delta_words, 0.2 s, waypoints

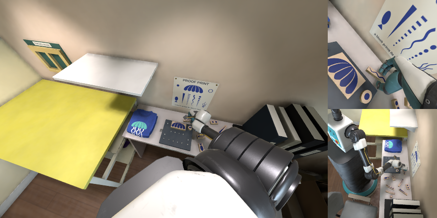R 216 747 475, -1 100 0, -6 0 100, 27, tips 15 27 124, 24 70 125, 6 68 125, -10 40 66, -21 39 59. Base. Head -34 52. Camera 806, 0 79 62, 100 0 0

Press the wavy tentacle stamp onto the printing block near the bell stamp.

R right 2 down 12 away 20 cw 4 tipright 1 close 7t501506499i499495499m500497499r500500500l500500499 B500500500 E501500
